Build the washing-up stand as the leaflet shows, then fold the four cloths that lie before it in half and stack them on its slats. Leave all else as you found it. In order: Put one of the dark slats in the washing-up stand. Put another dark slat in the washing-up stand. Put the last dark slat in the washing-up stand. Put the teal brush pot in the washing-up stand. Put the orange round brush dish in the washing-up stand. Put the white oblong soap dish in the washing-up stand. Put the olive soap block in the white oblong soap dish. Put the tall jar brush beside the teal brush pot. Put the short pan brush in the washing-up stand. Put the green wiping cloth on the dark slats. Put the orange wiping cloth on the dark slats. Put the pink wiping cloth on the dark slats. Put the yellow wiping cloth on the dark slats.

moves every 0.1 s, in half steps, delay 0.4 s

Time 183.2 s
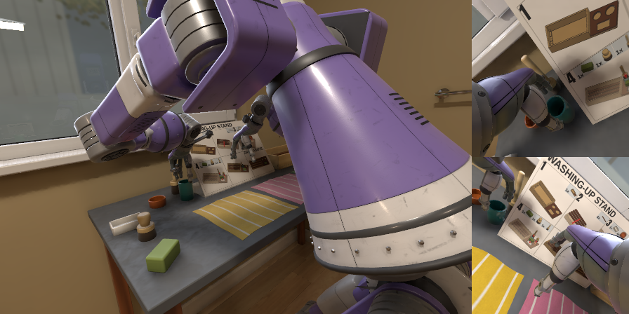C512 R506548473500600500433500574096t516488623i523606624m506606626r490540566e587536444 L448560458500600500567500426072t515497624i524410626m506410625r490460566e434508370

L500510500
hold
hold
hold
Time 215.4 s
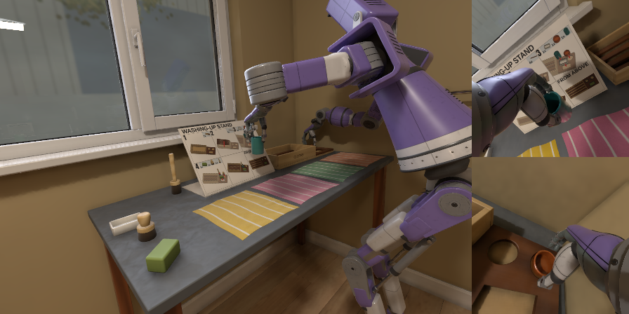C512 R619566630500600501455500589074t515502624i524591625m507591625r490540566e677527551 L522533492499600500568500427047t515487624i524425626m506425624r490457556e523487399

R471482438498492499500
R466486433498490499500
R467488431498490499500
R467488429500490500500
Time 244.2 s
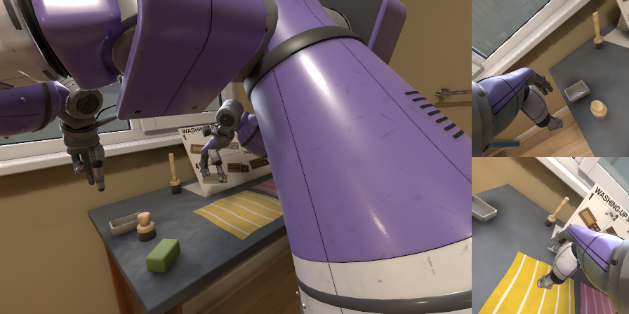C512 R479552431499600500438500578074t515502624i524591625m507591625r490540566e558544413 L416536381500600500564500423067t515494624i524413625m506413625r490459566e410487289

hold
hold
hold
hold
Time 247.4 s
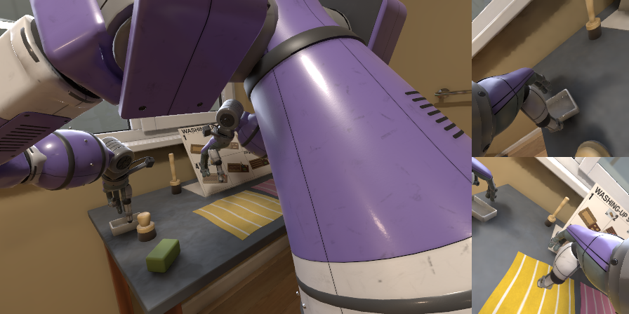C512 R479552431499600500438500578074t515502624i524591625m507591625r490540566e558544413 L414570408500600500561500421075t515498624i524408625m506408625r490459566e412508316

L500506500
hold
hold
Lt500496500i500502500m500503500
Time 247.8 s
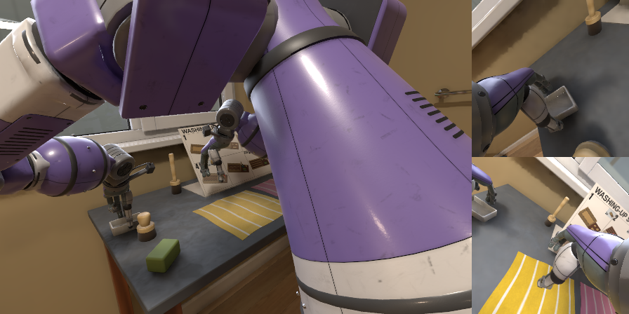C512 R479552431499600500438500578074t515502624i524591625m507591625r490540566e558544413 L414574408500600500561500421075t515498624i524408625m506408625r490459566e413510316

Lt500494500i500505500m500505500
Lt500494500m500505500
Lt500495500i500505500m500505500
Lt500495500i500505500m500505500
Lt500495500i500505500m500505500
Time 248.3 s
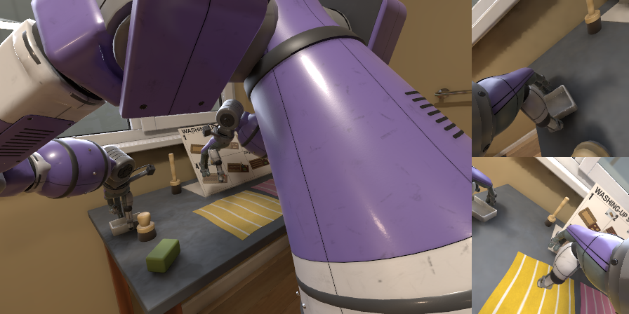C512 R479552431499600500438500578074t515502624i524591625m507591625r490540566e558544413 L414575408500600500561500421072t515496624i524409625m506410625r490459566e413510316

Lt499500500i500505500m500505500
Lt500501500i500505500m500505500
Lt499500500i500501500m500501500
Lt500492500i500501500m500501500
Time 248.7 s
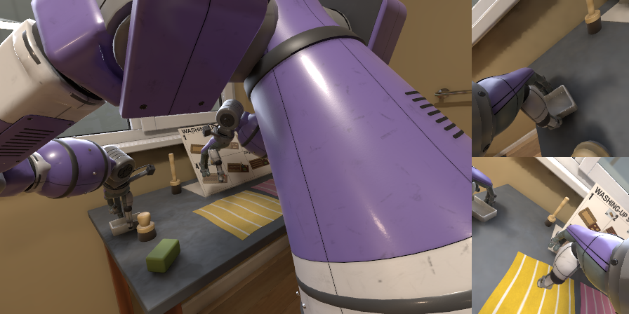C512 R479552431499600500438500578074t515502624i524591625m507591625r490540566e558544413 L414575408500600500561500421059t515490624i524416625m506416625r490459566e413510316

Lt501486499i500503500m500503499r500500497
Lt501483499i499506500m500506499
Li499507499r500500497
Li499509499m500508498r500500497
Lt501485498
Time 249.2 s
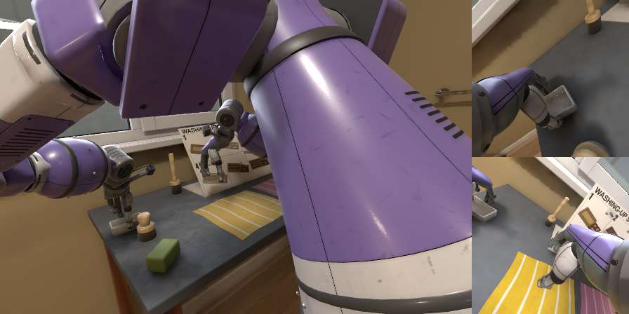C512 R479552431499600500438500578074t515502624i524591625m507591625r490540566e558544413 L414575408500600500561500421056t515490624i524419625m506419625r490459566e413510316

Lr500500497
Lr500500497
hold
L500494500r500499498
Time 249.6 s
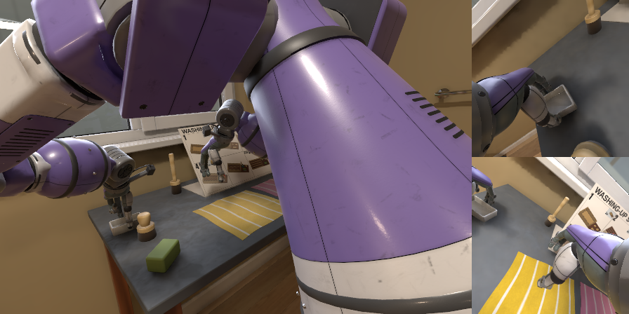C512 R479552431499600500438500578074t515502624i524591625m507591625r490540566e558544413 L414575408500600500561500421054t515487625i523419625m506419625r490459562e413510316

L500484500
L500468500
L503454500r500499499
L502438499
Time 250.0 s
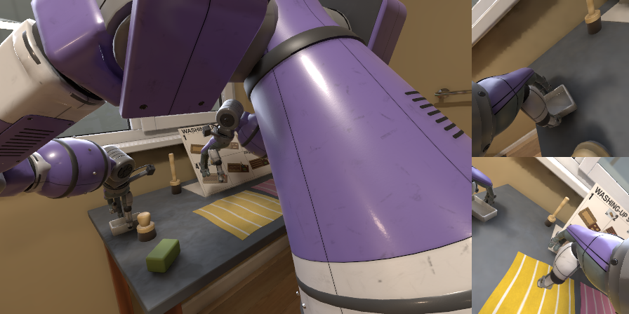C512 R479552431499600500438500578074t515502624i524591625m507591625r490540566e558544413 L414575408500600500561500421053t515488624i523419625m506419625r490459558e413510316

L502426499e485464495
L499424493e485462492
L497428484500498500500e487466482
L492440467e490468467
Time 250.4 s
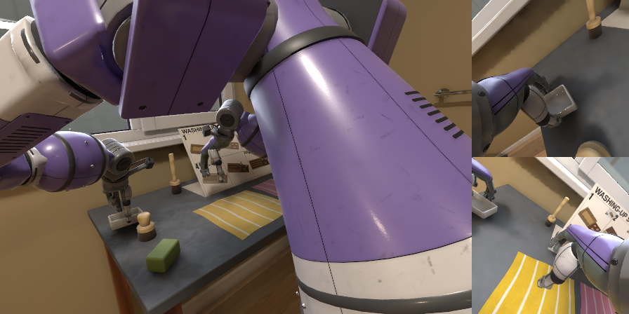C512 R479552431499600500438500578074t515502624i524591625m507591625r490540566e558544413 L414569408500600500562500421053t515488624i523419625m506419625r490458557e412508315

L489448454
L487458440500498500500
L485460434
L485462431500498500500
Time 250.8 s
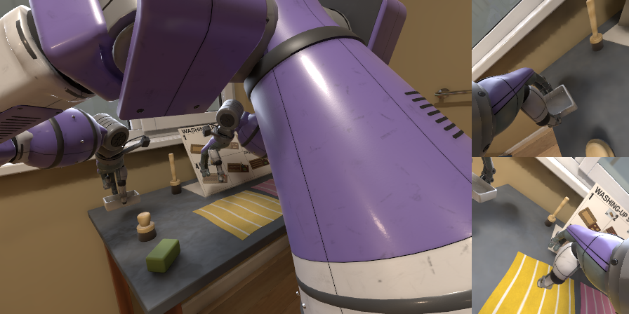C512 R479552431499600500438500578074t515502624i524591625m507591625r490540566e558544413 L413554406500600500562500421053t515488624i523420625m506419625r490457556e409501313

L486464432
L489470441499498498500
L490478455499498498500
L492484473
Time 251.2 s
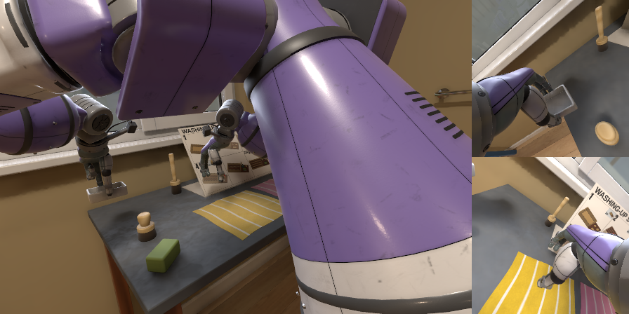C512 R479552431499600500438500578074t515502624i524591625m507591625r490540566e558544413 L411544394499600501563501422053t515488624i523420625m506419625r490457556e408494301

L496490483
L498496491
hold
hold
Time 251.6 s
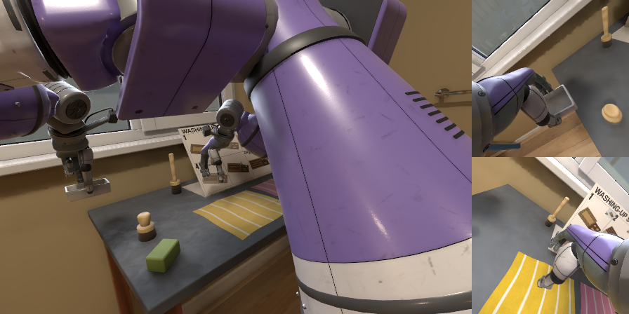C512 R479552431499600500438500578074t515502624i524591625m507591625r490540566e558544413 L408537382500600501564501423053t515488624i523420625m506419625r490457556e410488287

R499500496500498500500t500503500i500496500m500497500 L500500500500498500500
R497500487500496500500t500505500i500494500m500495500
R496500474500490500500t500505500
R493500464500486500500t500502500m500499500
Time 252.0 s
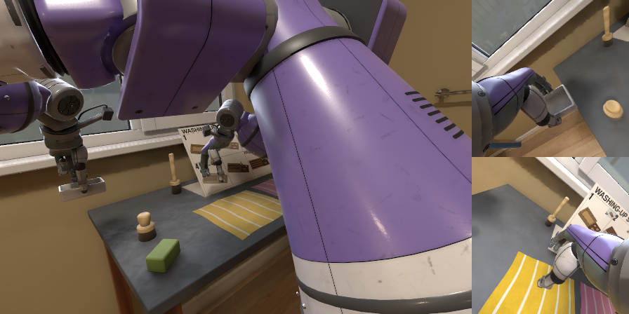C512 R479552431499600500438500578074t515502624i524591625m507591625r490540566e558544413 L407536379500600500564500423053t515488624i523420625m506419625r490457556e411486285

R489500451500480500500t500507500i500496500m500497500r500501499
R487500440500476500500t500502500i500499500m500499500r500500501
R489500435500474500500i500501500r500500501
R489500435500476500500
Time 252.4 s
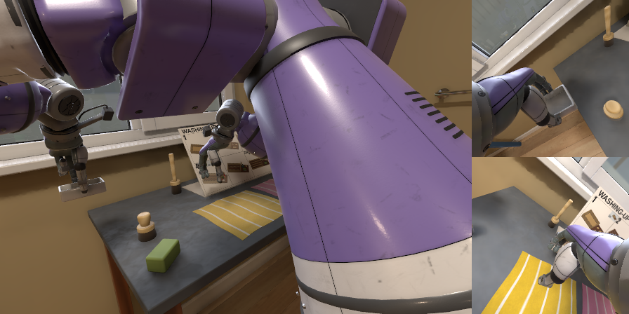C512 R479552427500600500434500575065t515506624i524586625m507587625r490540566e558545412 L407536379500600500565501424053t515488624i523420625m506419625r490457556e411486285

R486500435500476500500
R486502435499474498500
R486500435499474498500
R486500435500476500500
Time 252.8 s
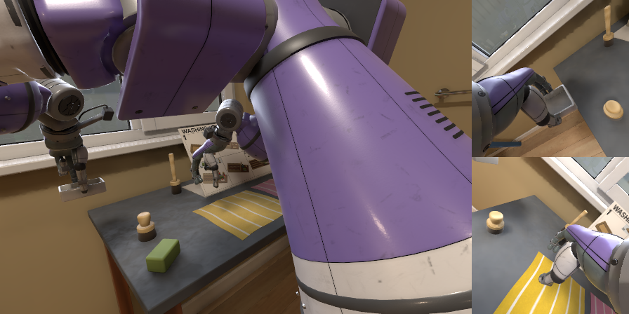C512 R476552414500600500422499562061t515509624i524585625m507585625r490540566e557546410 L407536379500600500565500424053t515488624i523420625m506419625r490457556e411486285

R483502438500478500500
R479506439498482501500
R473508439498484501500e470502484
R472508440500486500500
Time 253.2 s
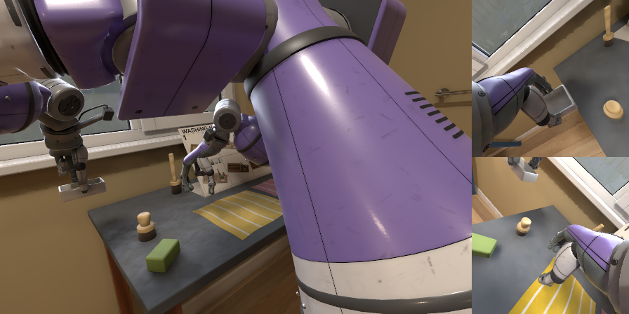C512 R473552400500600500411500546061t515509624i524585625m507585625r490540566e553547407 L407536379500600500565500424053t515488624i523420625m506419625r490457556e411486285

R471508443500488500500
R470510441500488500500
R470510441500488500500
R470510441498490501500
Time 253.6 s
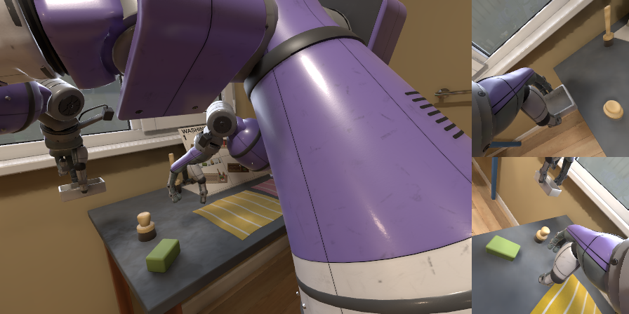C512 R468553386500600500406500534061t515509624i524585625m507585625r490540566e548548403 L407536379500600500565500424053t515488624i523420625m506419625r490457556e411486285

R473512447497490500500
R475518453500490500500
R481530463500492500500
R488542474
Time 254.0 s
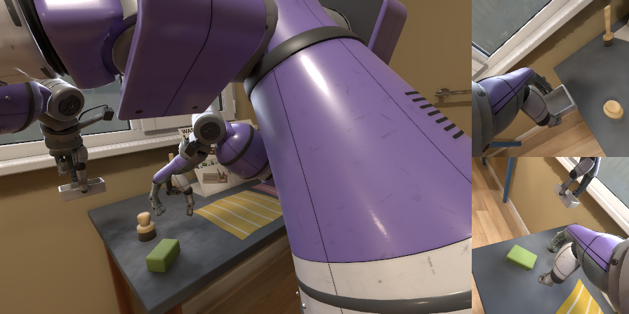C512 R461555374500600501403500526061t515509624i524585625m507586625r490540566e541549397 L407536379500600500565500424053t515488624i523420625m506419625r490457556e411486285

R495544488498498501500
R499540498e519502507
R500528500
R500518500
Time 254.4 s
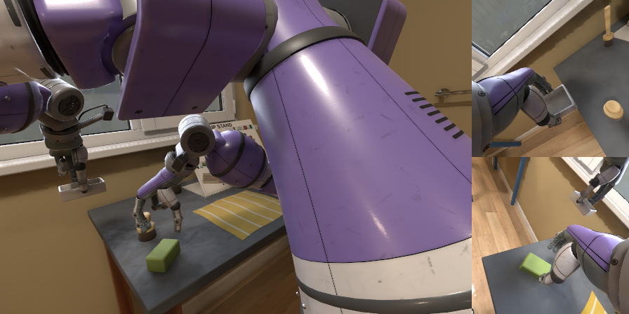C512 R456561364501600500402501520062t515509624i524585625m507586625r490540566e537549392 L407536379500600500565500424053t515488624i523420625m506419625r490457556e411486285

hold
hold
hold
R500504500
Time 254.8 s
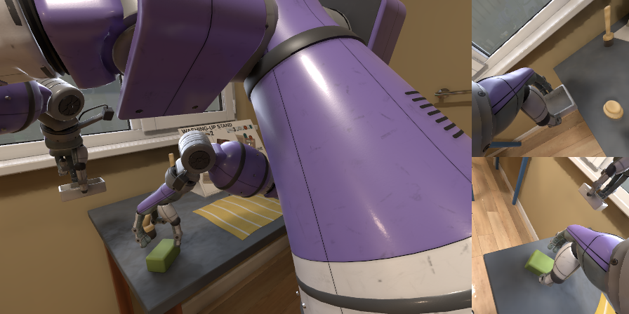C512 R456568363500600500402500519062t515509624i524585625m507586625r490540566e540550392 L407536379500600500565500424053t515488624i523420625m506419625r490457556e411486285

R500510500
R500520500
R498528501
R498522501
R500514500
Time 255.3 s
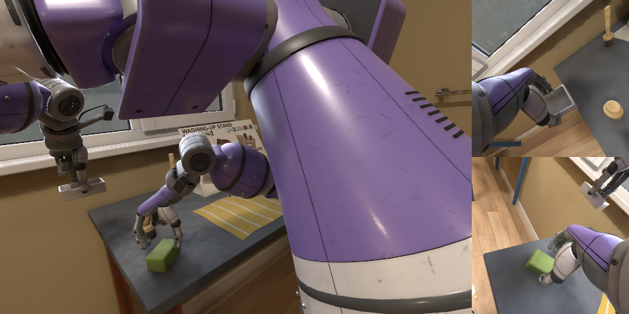C512 R456569363500600500402500519062t515509624i524585625m507586625r490540566e541550392 L407536379500600500565500424053t515488624i523420625m506419625r490457556e411486285

R500506500
hold
hold
Rt500505500i500494500m500495500
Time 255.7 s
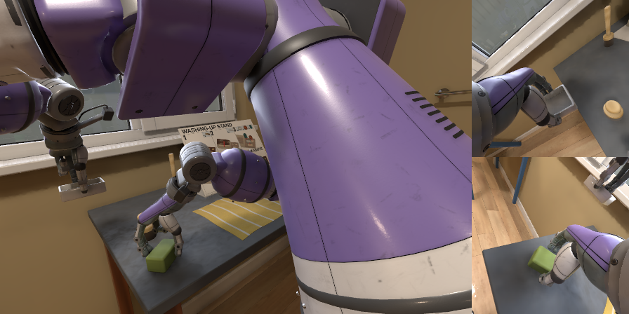C512 R456574364500600500402500519062t515509624i524585625m507586625r490540566e542551392 L407536379500600500565500424053t515488624i523420625m506419625r490457556e411486285

hold
Rt500505500i500495500m500495500 Li500508499m499507499
Rt500504500i500495500m500496500
Rt500504500i500495500m500496500
Rt500504500i500495500m500496500
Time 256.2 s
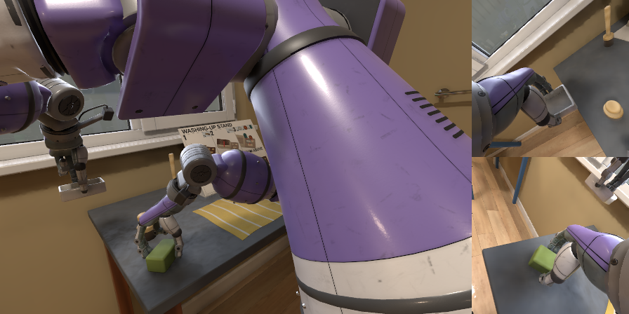C512 R456575364500600500402500519060t515510624i524584625m506585625r490540566e543551392 L407536379500600500565500424053t515488624i523420625m506419625r490457556e411486285

Rt500504500i500496500m500496500
Rt500499500i500496500m500496500
Ri500499501m500496501
Ri500501500m500496501
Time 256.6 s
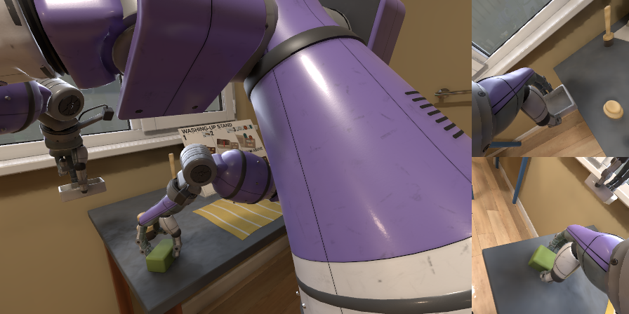C512 R456575364500600500402500519047t515516624i524577625m506578625r490540566e543551392 L407536379500600500565500424053t515488624i524420625m506419625r490457556e411486285

Rm500499500
Rt500506499i500497499m500498499r500500499
Rt501512498i500493499m500496498r500500497
Rt501516498i499492499m500494498
Rt501514498m500493498r500500497
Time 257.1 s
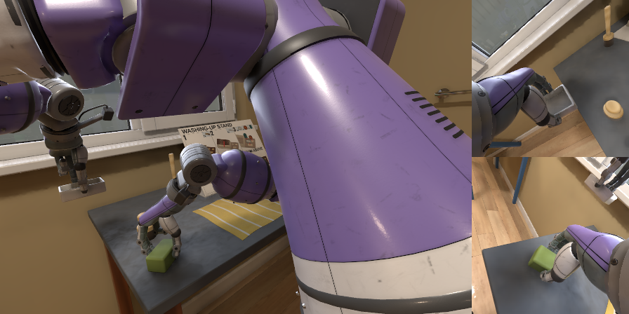C512 R455574364500600500402500519043t515515624i524574626m506573626r490540566e543551392 L407536379500600500565500424053t515488624i524420625m506419625r490457556e411486285

Rt501515498i499492499r500500497
Rt501514498r500500497
Rr500500497
hold
R500498500m499493498r500501497
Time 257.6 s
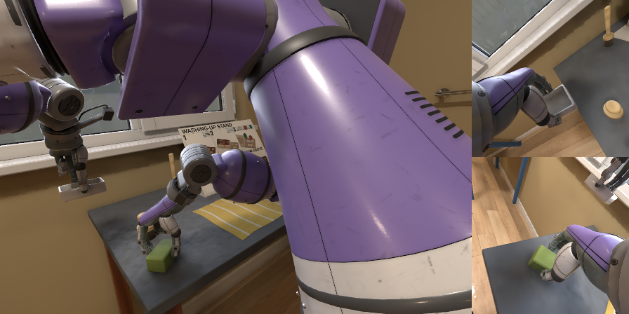C512 R456575364500600500402500519039t515518624i523572625m507572625r490540563e543551392 L407536379500600500565500424053t515488624i524420625m506419625r490457556e411486285

R500492500
R500482500
R500468500r500501499
R500456500
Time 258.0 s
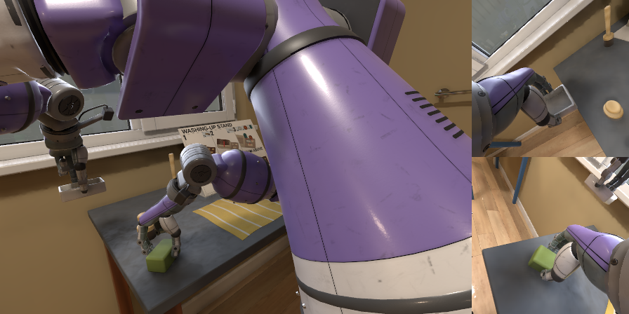C512 R456574364500600500402500519039t515518624i524572625m507572625r490540559e543551392 L407536379500600500565500424053t515488624i524420625m506419625r490457556e411486285

R501446502500502500500
R507446508500504500500r500501499e478494506
R514456519500506500500
R520470535502508499500
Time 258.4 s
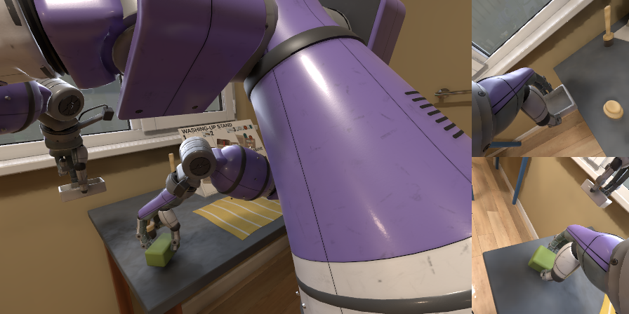C512 R456570364500600500402500519039t515518624i524572625m506572625r490542557e542551392 L407536379500600500565500424053t515488624i524420625m506419625r490457556e411486285

R527482546502512499500
R530492550500514500500
R533496556500516500500
R531496557500516500500
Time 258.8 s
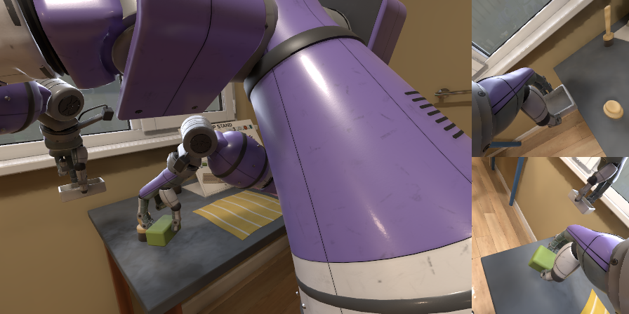C512 R458559367500600500403500523039t515518624i524572625m506572625r490543556e538549393 L407536379500600500565500424053t515488624i524420625m506419625r490457556e411486285

R531496557500516500500
R532496555502514499500e535496528
R533496556502514499500
R531496557500516500500
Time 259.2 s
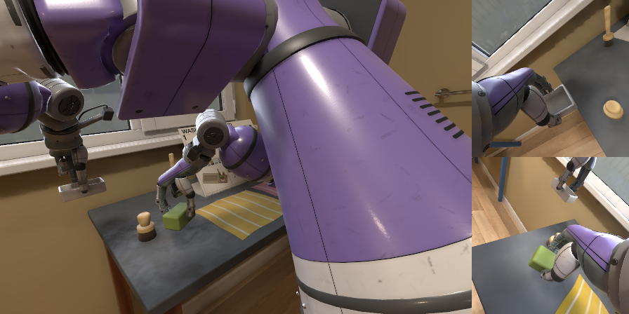C512 R464557378500600500406500533039t515518624i524572625m506572625r490543556e544550397 L407536379500600501565501424053t515488624i524420625m506419625r490457556e411486285

R533498556500516500500
R533496556500516500500
R533498556500516500500
R531498557502516499500
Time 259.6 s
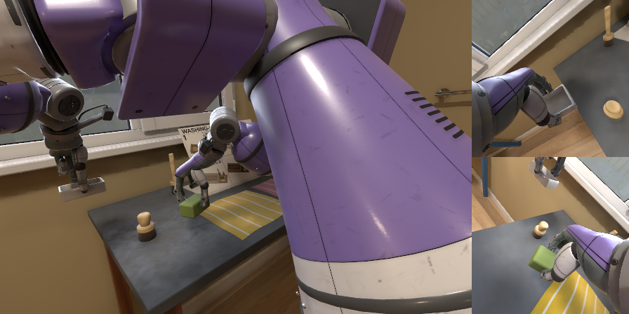C512 R472557391500600500410500544039t515518624i524572625m506572625r490543556e552549402 L407536379500600501565501424053t515488624i524420625m506419625r490457556e411486285

R531500557502516499500
R531504557500516500500e540486521
R531504557500516500500
R531504557502516499500
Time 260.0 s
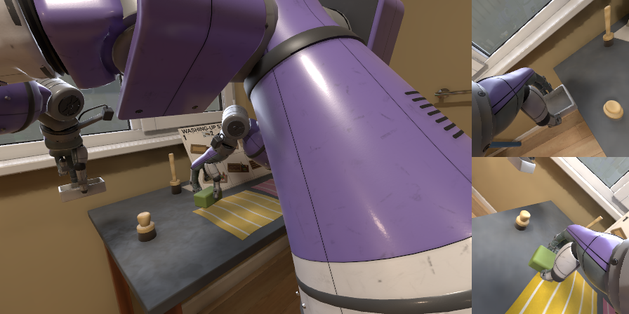C512 R479556403499600500416500554039t515518624i524572625m506572625r490543556e561548406 L407536379500600501565500424053t515488624i524420625m506419625r490457556e411486285

R530504556502516499500
R531504557500516500500
R533504559500516500500
R530504553500516500500t500515498m500494499
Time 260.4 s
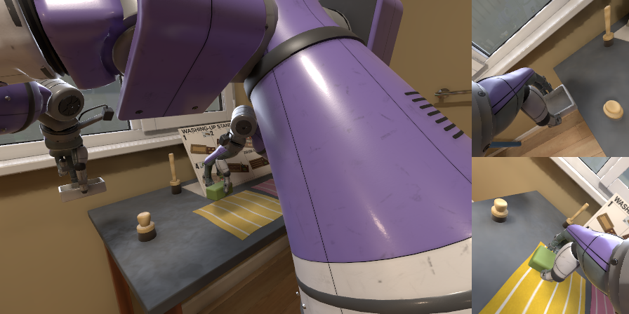C512 R486557415500600500423500564039t515518624i524572625m506572625r490543556e569545410 L407536379500600500565500424053t515488624i524420625m506419625r490457556e411486285

R524502543500514500500
R516502531502508499500
R510502521502506499500
R506500510
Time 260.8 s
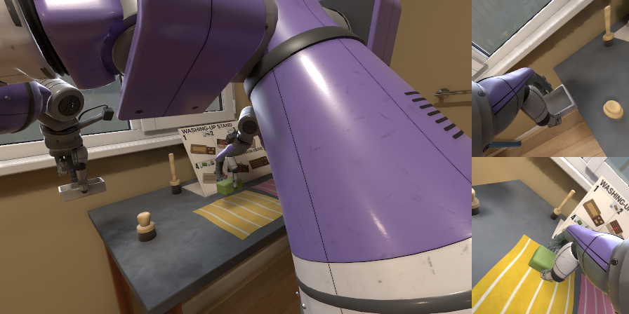C512 R493558428500600500431500572039t515518624i524572625m506572625r490543556e577542412 L407536379500600501565501424053t515488624i524420625m506419625r490457556e411486285

R503500503
hold
hold
hold
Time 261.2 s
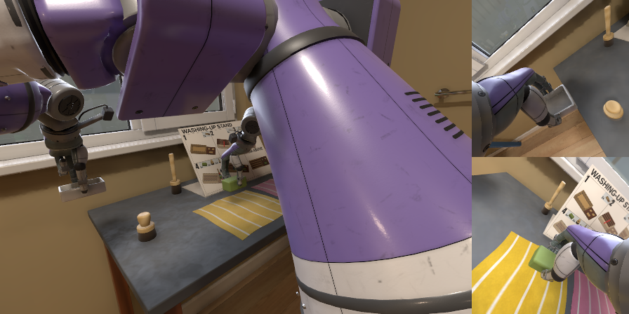C512 R496558434500600500436500577039t514518625i524572626m506572626r490543556e581540413 L407536379500600500565500424053t515488624i524420625m506419625r490457556e411486285

R500498500 B500497500
B500494500
Rt502514497i499492498 L501498502 B501491500
B501487500
B501484500
B501482500
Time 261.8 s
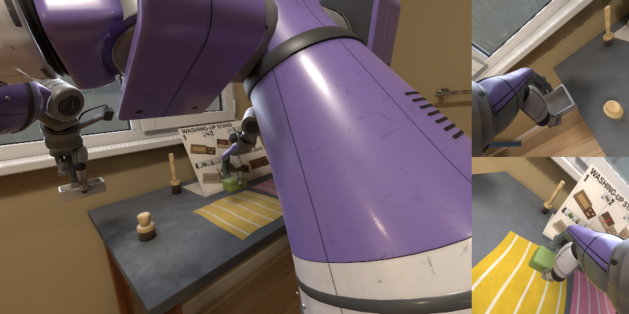C512 R496558434501600500436500577039t514518625i524572626m506572626r490543556e581540413 L408536379500600501565500424053t515488624i524420625m506419625r490457556e411486285

B501479500
B501476500
B501474500
B501472500
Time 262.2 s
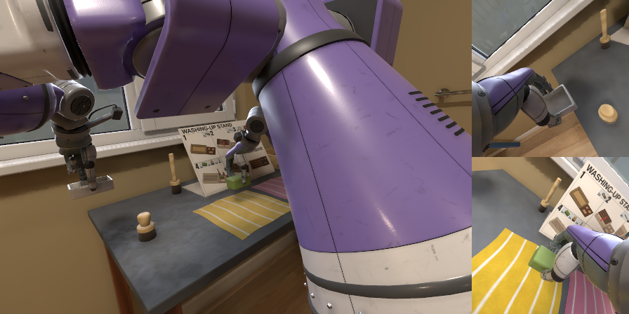C512 R500558438501600500436500577039t515518624i524572625m506572626r490543556e585540417 L411536383500600500565500424053t515488624i524420625m506419625r490457556e415486289

B501470500
B502468500
B502465500
B502464500
